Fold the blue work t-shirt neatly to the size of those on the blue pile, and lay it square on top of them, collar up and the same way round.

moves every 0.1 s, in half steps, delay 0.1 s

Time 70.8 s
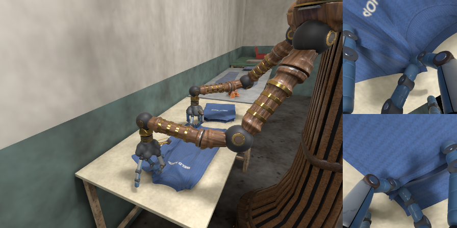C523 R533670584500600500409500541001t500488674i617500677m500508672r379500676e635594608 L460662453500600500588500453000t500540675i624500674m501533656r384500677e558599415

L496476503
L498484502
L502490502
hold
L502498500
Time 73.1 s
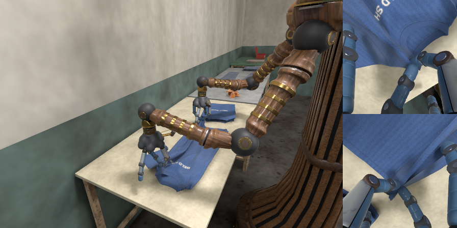C523 R546651576497600495410499544001t500488674i616500677m500508672r380500676e647598610 L468648449502600505588501453000t500540675i624500674m501533656r384500677e563602410

R528464488501502504500 L522474488504500501500
R530466488501500504500 L526474489504500501500
R530466486499500504500e514492518 L526474489502500502500
R530466486499502504500e509476535 L526472487502500502500
R528466488e508470539 L528470486504500501500
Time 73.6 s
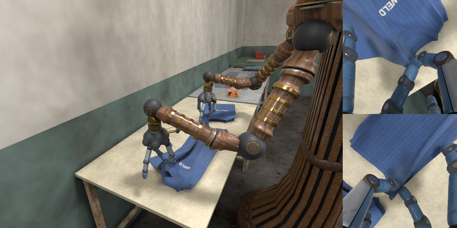C523 R553641572492600496411494545001t500488674i616500677m500508672r380500676e653597614 L474641445499600509588505453000t500540675i624500674m501533656r384500677e569605409

R530468488498502502500e508468539 L530470486505500503500
R530468486499502504500e508466539 L530470486
R532466486499500504500e507468537 L530468486504500501500e511498473
R532466486499500504500e509476527 L529464484504500501500e508488449
R532468486499500504500e509476527 L531464482504500501500e509484443
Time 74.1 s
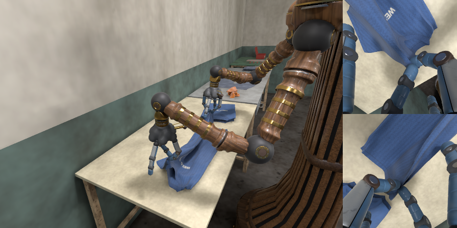C523 R561632568487599496412490546001t500488674i616500677m500508672r380500676e656589623 L482633441496599512588509454000t500540675i624500674m501533656r384500677e575606402

R534468485499500504500e506470529 L533466483504500501500e510482445
R534470487e507476525 L533464483504500501500e510482447
R530472488498502502500e505474524 L531466484504502501500e509482453
R526476489499502504500e499466529 L528470484e508484460
R523480491e500474520 L522474488504500499500e504486467
